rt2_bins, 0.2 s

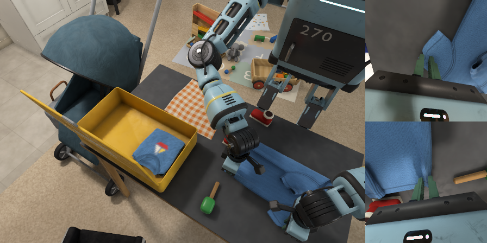R 496 -94 14, 1 0 -100, 100 2 1, 12. L 572 144 15, 0 0 -100, -100 -1 0, 12. Base. Camera 872 -66 806, -48 -30 -82, -54 84 0

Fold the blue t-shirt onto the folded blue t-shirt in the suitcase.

0 128 128 128 128 128 128 226 128 128 128 128 128 128 228 128 128 128
